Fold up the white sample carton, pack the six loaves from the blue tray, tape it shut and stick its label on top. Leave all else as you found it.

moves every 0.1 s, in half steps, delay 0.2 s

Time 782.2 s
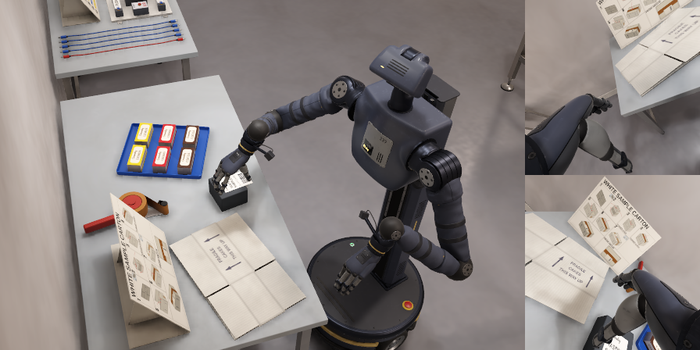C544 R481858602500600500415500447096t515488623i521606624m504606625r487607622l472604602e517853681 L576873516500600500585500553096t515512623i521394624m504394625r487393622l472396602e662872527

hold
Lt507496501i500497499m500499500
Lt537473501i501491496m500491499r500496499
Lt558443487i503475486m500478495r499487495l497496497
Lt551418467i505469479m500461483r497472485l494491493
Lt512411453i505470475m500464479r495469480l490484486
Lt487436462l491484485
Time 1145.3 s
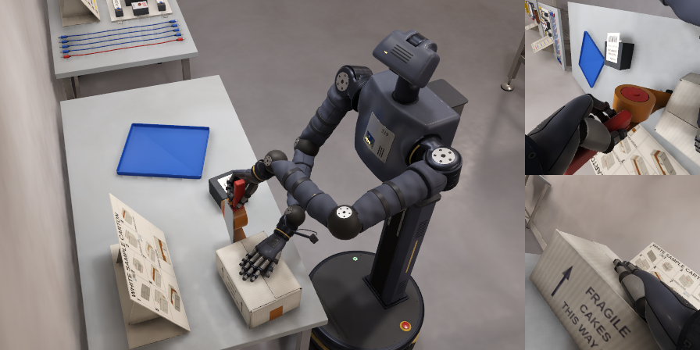C544 R507895534472589465444455431029t552605574i526644597m504654601r482645597l460623585e546854647 L482842567445569453530463412013t528468624i524435626m504443623r490464605l478456604e558791504

Rm502492508r502494507 L499482485492506494500
Rt498500501 L499476485492508494500
L501472485492506494500
Ri501495506 L503470484492504494500
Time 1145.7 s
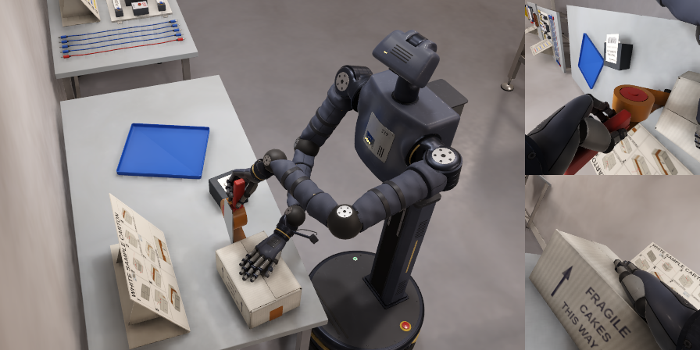C544 R507895534472589465444455431029t551605575i526644596m504654602r482645597l460623585e546854647 L482840567444569454527462411013t528467624i523435626m504444623r491465605l478456604e559790503

L504470482494502496500
L507472477499502498500
L511476469502500499500
L513480464504500501500
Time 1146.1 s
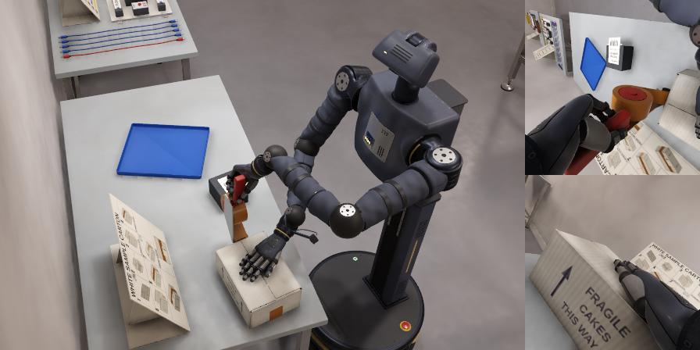C544 R507895534472589465443455431029t551605575i527644597m504654602r482645597l460623585e546854647 L483833566443569456523462411013t529467623i523435626m504444623r491465605l478456604e559786501

L515484463504500501500e521490470
Rt498501500 L514492461505498502500e526494466
L514496459507498502500
Rm501492508 L516500459507498502500
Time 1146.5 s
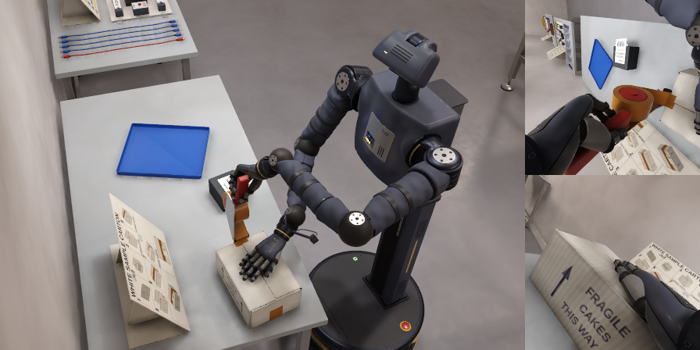C544 R507895534472589465443455431029t551605575i527644597m504654602r482645597l460623585e546854647 L485828561440570461524470408013t529467624i523435626m504444623r491465605l478456604e565786493

Rt499500500 L516504459507498502500
Rt501499500i501494505 L515502463510500503500
Rm502492509 L515504463510500503500t489468487
Rt500500501 L515506463508500504500
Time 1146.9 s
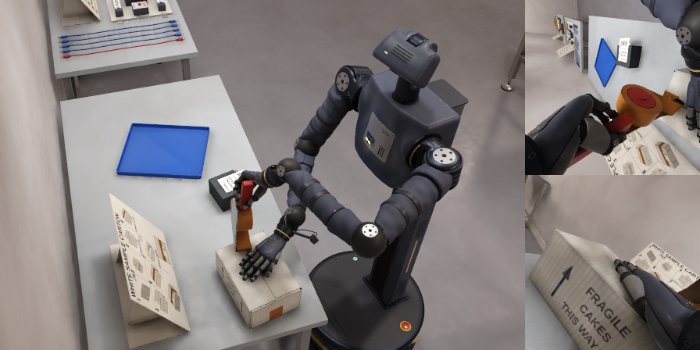C544 R507895534471589465443455431028t551606574i527644597m504654602r482645597l460623585e546854647 L488827554438571465527477406015t523471625i524439625m504444623r491465604l478456604e572788485

Rt499500501 L511508469508500504500
Ri500496505 L506508475
Rt500499500i500496505m501493508 L501508485502500499500t490468487
hold
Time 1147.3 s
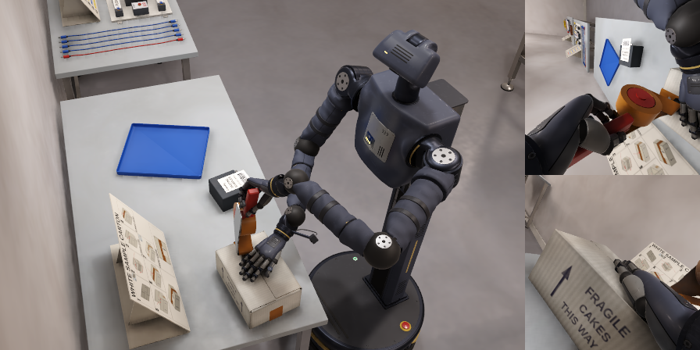C544 R507895534472589465443455431028t552605574i527643596m505654602r483645597l460623585e546854647 L492827547435570470527485405015t523471624i524439625m504444623r491465604l478456604e580790479

Rt501500500i500494506m501494507
Rt501500500m501492508
Rt500500501
Ri500494507
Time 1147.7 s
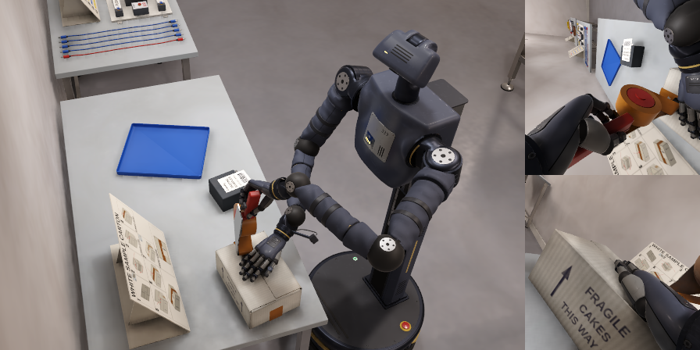C544 R507895534472589465443455431028t550605574i527643596m505654602r483645597l460623585e546854647 L492827546435570471527486405015t523471624i524439625m504444623r491465604l478456604e582790478

Ri500493507m501493506
Rt500499500i500494507m501492507r501493506
Rt501499500i500494506m501492508
Rt502499500m501491509 L499510492501498497500
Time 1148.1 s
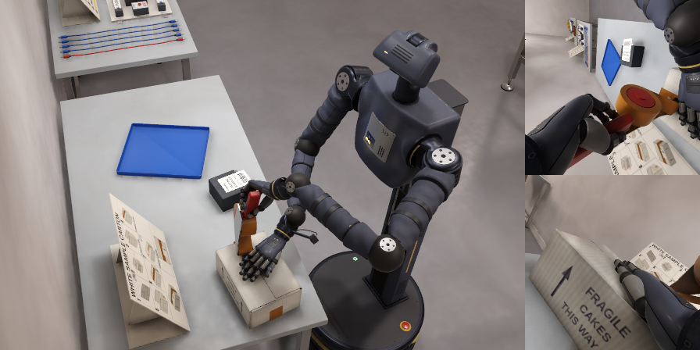C544 R507895534471589465443455431028t551605575i527643597m504654602r482645597l460623585e546854647 L492827546435570471527486405015t523471624i524439625m504444623r491465604l478456604e582790478

Rt502499500 L502510487504496499500
Rt501500500r501495506 L504510482508492497500
L505510477510490499500
L507512477512490498500
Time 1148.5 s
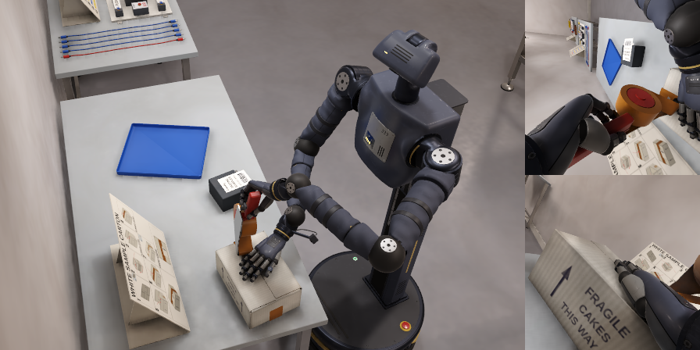C544 R507895534472589465444455431028t550605574i527643597m505653602r482644597l460623585e546854647 L493827545435571472528488405015t523471624i524439625m504444623r491465604l478456604e583791477

Rr501493507 L509512476511490496500
Ri500494507m501491509r501494507 L509512476511490496500
L507512478511490496500
Rm501491510 L507512478511490496500
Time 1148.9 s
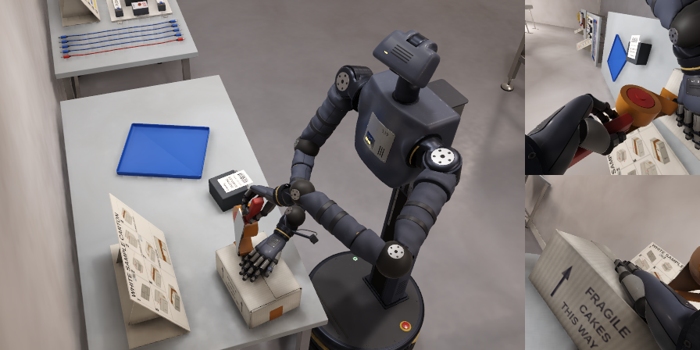C544 R507895534472589465444455431028t550605574i527643597m504653602r482645597l460623585e546854647 L494827541436572473535496406015t523471624i524438625m504444623r491465604l478456604e587793474

Ri500494506r501494506 L507512478511490496500
Ri500495506m501491509r501495505 L506510481509492497500
L504508486505494496500
Rr501494506 L501508491
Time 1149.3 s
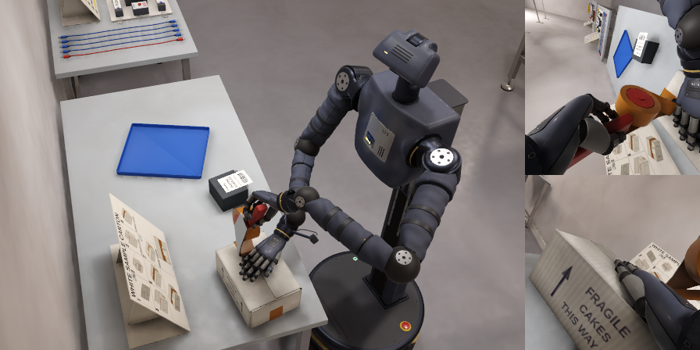C544 R507895534471589465444455431028t550606574i527643597m504653602r482645598l460623585e546854647 L496828537438574475541504409015t523471624i524438625m504444623r491465604l478456604e592796472

Ri499492508r501494506
Ri499491509
Ri500491508m501492509
Ri500494506
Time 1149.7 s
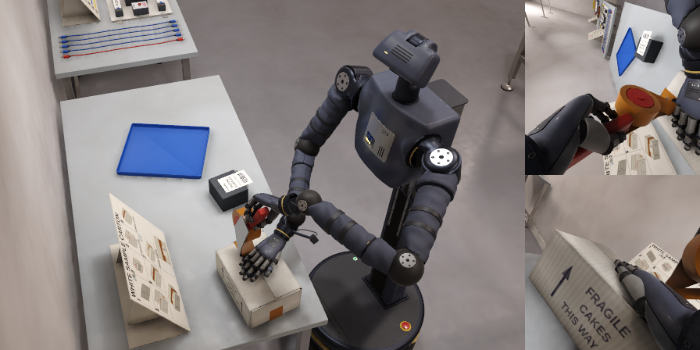C544 R507895534471589465444455431028t550606574i527644597m504653602r482645598l460623585e546854647 L497828535438575476544508411015t523471624i524438625m504444623r491466604l478456604e594797471

Ri500496504
Ri500495504m501493507
Rm501491509r502495505
Rm501491508
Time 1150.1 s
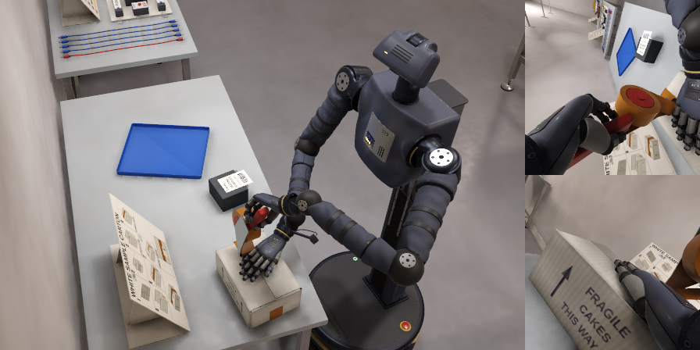C544 R507895534471589465444454431028t550606574i526643597m504653602r482644598l460623585e546854647 L497828535438575476544508411015t523471624i524438625m504444623r491466604l478456604e594797471

R505520509i500494506m501492508 L499506496
R512510511 L500506494498502494500
R521496512 L501508491497502492500
R530484513t503499501r501495506 L503508490497502492500
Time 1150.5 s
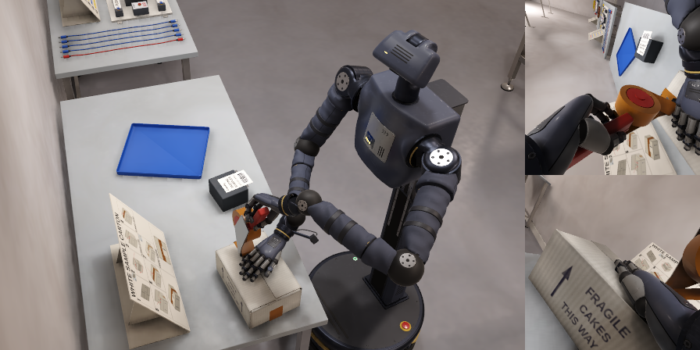C544 R507895534471589465444455431028t550606574i526643596m504653602r482645597l460623585e546854647 L497828535438575476544508411015t523471624i524438625m504444623r491466604l478456604e594797471

R538482519505498496500t505499500i501495505r501496505 L507508489
R542488524i501498503r500500501 L507508485
R543494528i500503498m501499501r499504496 L509508482
R544498529t501499500i500505495m501500499r499505494 L509508482497500497500
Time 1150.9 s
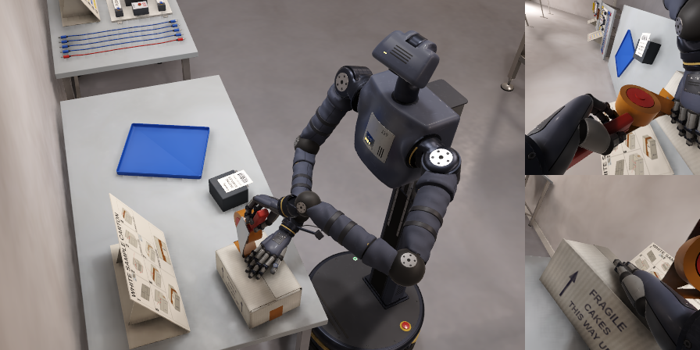C544 R513892537474591468443458430023t553605575i526637602m505648608r484640603l460623585e547854650 L497828533440577477543507410015t523471624i524438625m504444623r491466604l478456604e595795471

R546500529t501499500i500505494m500506494e521506531 L509508482
R546502529t501500500m499507493e521504531 L508508480e513490494
R538502529i500502498 L511508475
R531502528 L514508468
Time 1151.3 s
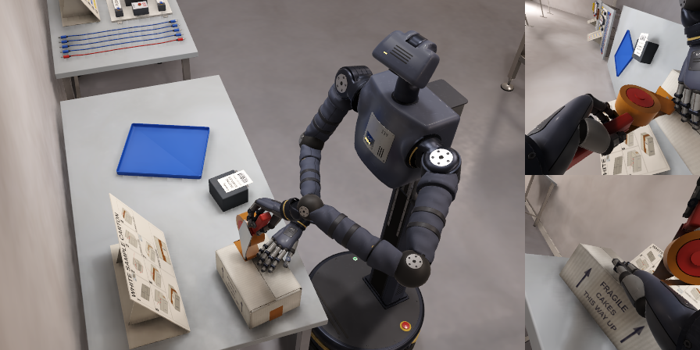C544 R521891542474591468443459429025t555604574i527641600m506646609r483644599l460623585e552856656 L499828531441577477543507410015t523471624i524438625m504444623r491466604l478456604e598795469

R514502523t499500500 L521508455
R501502521 L527508442
R491500518 L529508435497500499500
R489500518 L530508433
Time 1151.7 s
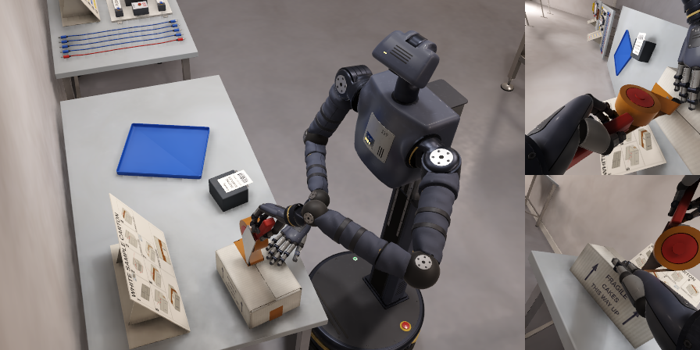C544 R529891548474591468443459429030t556604574i527643597m505653602r483645597l460623585e556856662 L502828525441577477543507410015t523471624i524438625m504444623r491466604l478456604e604793466

R489500518 L530508433499500498500
R489502518 L531508435
R489502517 L531508435
R488500515 L531508435497500499500
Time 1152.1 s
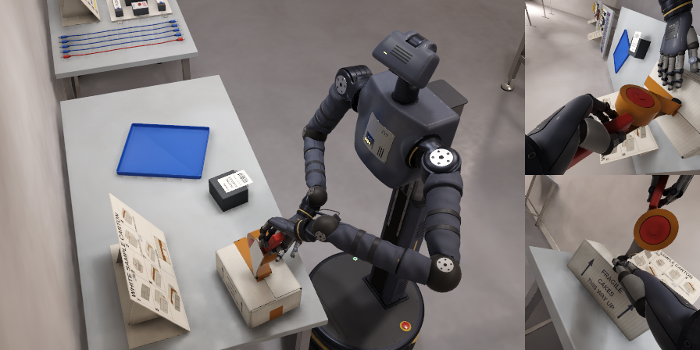C544 R527891553474591468443459429030t555604574i527643597m505653602r483645597l460623585e555855666 L509829511441577478543508410015t523471624i524438625m504444623r491466604l478456604e616791463

R480500505 L531510435500500500500
R473502494 L527510438503500501500
R463502485e471494484 L522510448503498501500
R457500479 L517510458503498501500
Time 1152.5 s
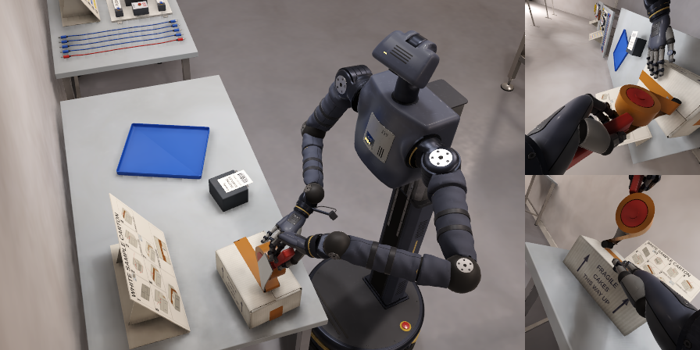C544 R525891556474591468443459429030t555604574i527643597m505653602r483645597l460623585e554853669 L514829499440577479543509410015t523471624i524438625m504444623r491466604l478456604e628789462

R452500476 L512510468504500501500
R450502477 L509510476504500501500
R450502477 L508510480503500503500
R452502476 L510510480503500503500
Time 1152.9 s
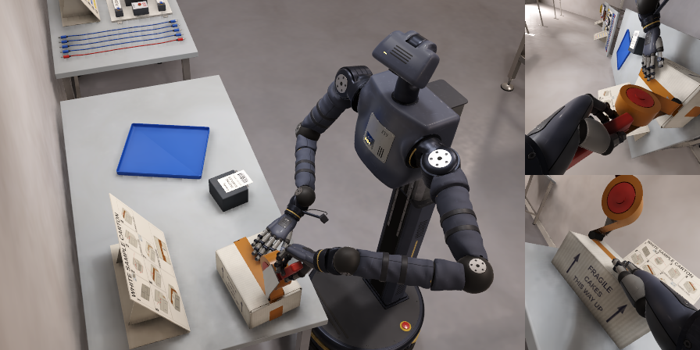C544 R517891552474591468443459429030t555604574i527643597m505653602r483645597l460623585e548852665 L519829490439577482544514411015t523471624i524438625m504444623r491466604l478456604e634790462

R459506478 L514514472508500504500
R469514483 L516518465512500504500
R482522491 L521522455515500507500e525508504
R490524495 L525526449518500509500e523510505
